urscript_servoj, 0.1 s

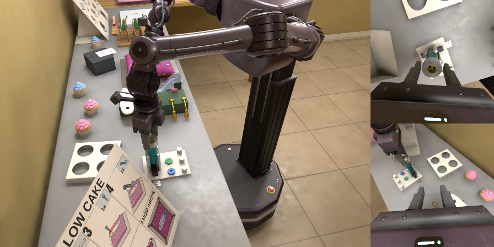R joints 110 52 -94 127 -56 -13 -51, 506 -51 231, 59 43 -68, 59 -80 0, 36. L joints 116 19 -123 71 -75 31 -89, 592 163 137, 0 0 -100, -74 -67 0, 50. Torso joints 706. Base. Camera 816 736 740, -39 -64 -66, -85 52 -1
servoj([1.9280, 0.9084, -1.6350, 2.2229, -0.9803, -0.2296, -0.8827]) # right
rq_move(172) # right
servoj([2.0297, 0.3381, -2.1541, 1.2422, -1.3113, 0.5372, -1.5562]) # left
rq_move(139) # left
set_torso([0.706])
set_base([0.000, 0.000, 0.0000])

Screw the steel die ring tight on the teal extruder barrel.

servoj([1.9292, 0.9085, -1.6342, 2.2232, -0.9814, -0.2285, -0.8817]) # right
servoj([2.0362, 0.3336, -2.1663, 1.2432, -1.3034, 0.5478, -1.1153]) # left
